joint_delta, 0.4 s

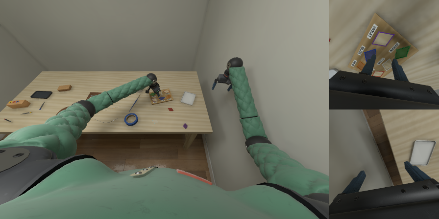R joints 33 25 -17 92 34 -116 18, 825 -344 218, 0 0 -100, 0 100 0, 110. L joints 46 34 -62 84 53 -74 -1, 851 185 57, 17 -12 -98, 68 73 2, 46. Torso joints 887. Camera 138 10 835, 57 8 -82, 14 -99 0

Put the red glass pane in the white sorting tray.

L518479440551506444434500
